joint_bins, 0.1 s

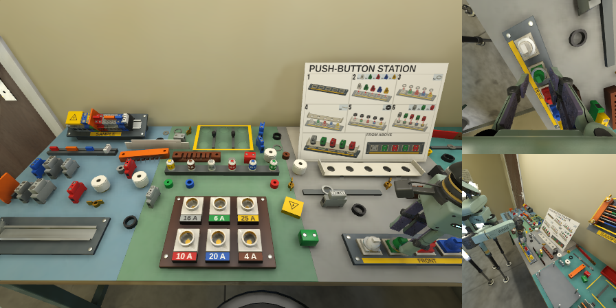R joints 99 104 -75 119 -70 96 -65, 548 -237 65, 0 1 -100, 100 -4 0, 38. Torso joints 570. Base. Camera 232 31 484, 67 27 -69, 38 -93 0

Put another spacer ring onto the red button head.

123 132 134 126 134 131 126 81 128 128 128 128
